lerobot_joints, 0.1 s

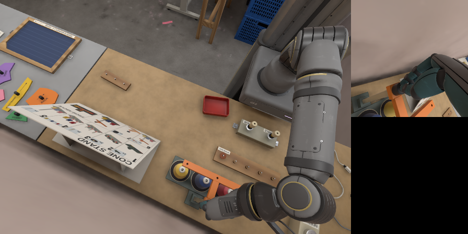R joints 26 42 38 62 121 -69 -107, 623 -130 283, 0 0 -100, 53 -85 0, 0, tips 13 34 104, 17 42 105, 4 40 104. Torso joints 574. Base. Camera 620 -254 761, -35 -10 -93, -40 92 5
{"j1.pos": 26.4, "j2.pos": 41.6, "j3.pos": 37.6, "j4.pos": 61.7, "j5.pos": 120.6, "j6.pos": -69.4, "j7.pos": -107.4, "grip.pos": 0, "thumb_x.pos": 12.7, "thumb_y.pos": 34.0, "thumb_z.pos": 103.6, "index_x.pos": 17.2, "index_y.pos": 42.3, "index_z.pos": 105.2, "middle_x.pos": 3.8, "middle_y.pos": 39.9, "middle_z.pos": 104.3, "t1.pos": 574.4, "forward.pos": 0.0, "left.pos": 0.0, "turn_left.pos": 0.0}

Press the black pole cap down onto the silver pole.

{"j1.pos": 26.2, "j2.pos": 41.6, "j3.pos": 37.9, "j4.pos": 60.3, "j5.pos": 120.9, "j6.pos": -70.6, "j7.pos": -108.5, "grip.pos": 0, "thumb_x.pos": 13.0, "thumb_y.pos": 39.2, "thumb_z.pos": 101.8, "index_x.pos": 16.8, "index_y.pos": 37.7, "index_z.pos": 103.5, "middle_x.pos": 3.8, "middle_y.pos": 39.6, "middle_z.pos": 104.3, "t1.pos": 574.6, "forward.pos": -0.1, "left.pos": -0.2, "turn_left.pos": 0.0}
